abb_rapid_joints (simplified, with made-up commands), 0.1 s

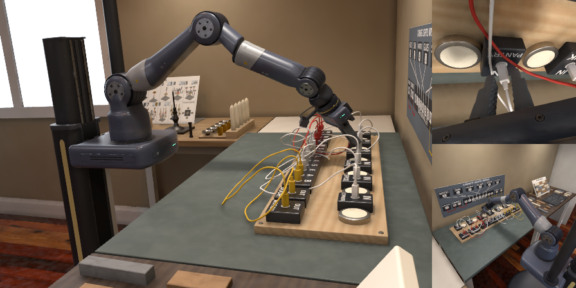R joints 1 67 49 30 36 -50, 790 47 898, 51 28 -81, -47 88 0, 21. Torso joints 525. Base. Camera 815 -1194 1187, -34 91 -22, 94 33 -7
MoveAbsJ [1.4,66.8,48.6,29.7,36.3,-49.5], v10, fine, tool0;
g_MoveTo 20.8;
Set_torso [524.6];
Set_base [0.0,0.0,0.0];

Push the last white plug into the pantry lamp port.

MoveAbsJ [2.0,61.5,51.6,28.6,38.5,-48.5], v300, fine, tool0;
